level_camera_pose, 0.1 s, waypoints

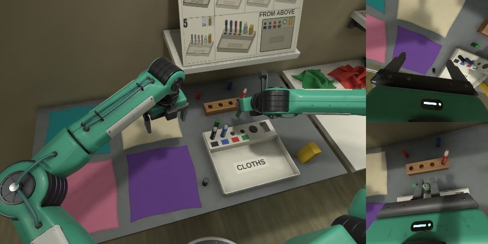R 271 649 544, -17 79 59, 96 1 27, 17. L -18 593 402, 0 100 0, 90 0 43, 110. Base. Camera 1601, 5 82 57, 100 -6 0
R568662386483579559596501527017 L496648351500600500590500543110 B500500500

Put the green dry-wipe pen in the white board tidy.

R573664375483579559597501526000 L495648351500600500590500543110
